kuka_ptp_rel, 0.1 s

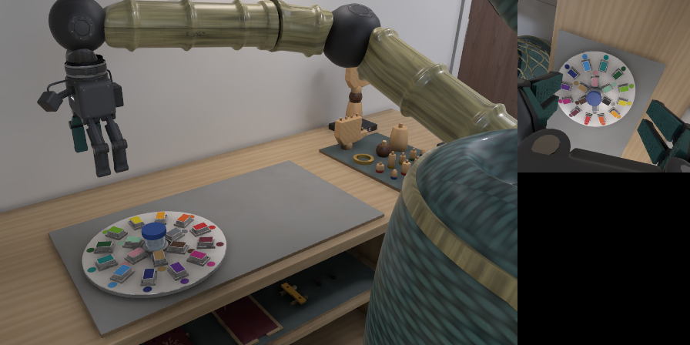R joints 112 -4 92 80 112 94 -11, 629 321 230, 0 0 -100, 100 9 0, 112. Torso joints 472. Camera -166 452 578, 78 -44 -44, -49 -87 0

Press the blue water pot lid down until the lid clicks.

PTP_REL {A1 0.23, A2 -0.49, A3 0.14, A4 -0.75, A5 0.17, A6 0.25, A7 -0.17}
